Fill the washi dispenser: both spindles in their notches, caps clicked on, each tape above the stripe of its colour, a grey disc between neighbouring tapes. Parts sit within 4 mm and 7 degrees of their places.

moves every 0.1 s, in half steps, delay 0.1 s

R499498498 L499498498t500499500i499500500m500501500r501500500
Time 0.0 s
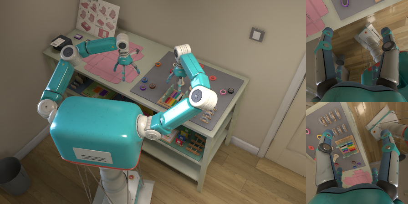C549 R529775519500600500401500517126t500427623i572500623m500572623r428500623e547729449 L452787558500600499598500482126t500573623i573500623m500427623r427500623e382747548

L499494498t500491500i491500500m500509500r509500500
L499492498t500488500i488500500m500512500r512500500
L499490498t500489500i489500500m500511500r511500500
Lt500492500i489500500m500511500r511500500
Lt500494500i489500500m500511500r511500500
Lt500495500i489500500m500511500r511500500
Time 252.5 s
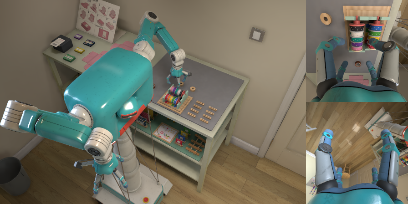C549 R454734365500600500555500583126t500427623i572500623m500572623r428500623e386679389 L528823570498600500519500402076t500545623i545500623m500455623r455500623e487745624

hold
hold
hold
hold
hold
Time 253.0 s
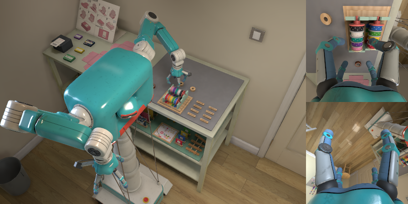C549 R454734365500600500555500583126t500427623i572500623m500572623r428500623e386679389 L528824570498600500519500402076t500545623i545500623m500455623r455500623e487745624

hold
hold
hold
hold
hold
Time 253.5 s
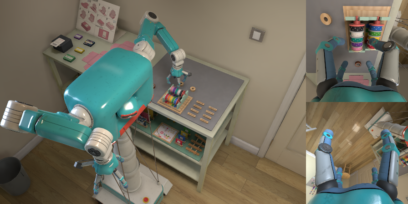C549 R454734365500600500555500583126t500427623i572500623m500572623r428500623e386679389 L528824570498600500519500402076t500545623i545500623m500455623r455500623e487745624

done
